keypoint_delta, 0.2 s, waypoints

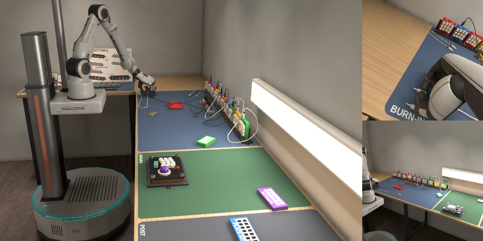R -247 660 2344, -3 98 21, 99 1 10, 0, tips 25 52 155, 26 77 157, 9 61 105, -14 57 94, -30 56 85. Base. Camera 659, 0 35 94, 100 -1 0

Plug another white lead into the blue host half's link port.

R499501499501501500501500500t500502499i501497500m500500500r500500499l500501500 B500500500
